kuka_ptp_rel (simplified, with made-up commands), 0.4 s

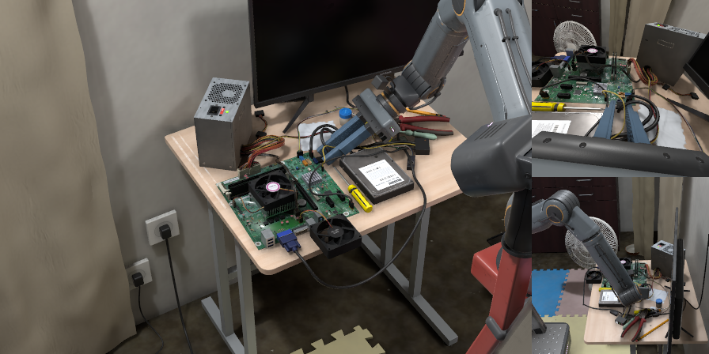R joints 18 55 94 65 65 33, 729 17 17, 14 83 -55, 99 -16 0, 22. Torso joints 456. Camera -564 814 1312, 67 -33 -67, -48 -88 -4

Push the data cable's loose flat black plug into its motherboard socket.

PTP_REL {A1 -0.13, A2 -0.13, A3 0.18, A4 0.12, A5 -0.12, A6 -0.04}
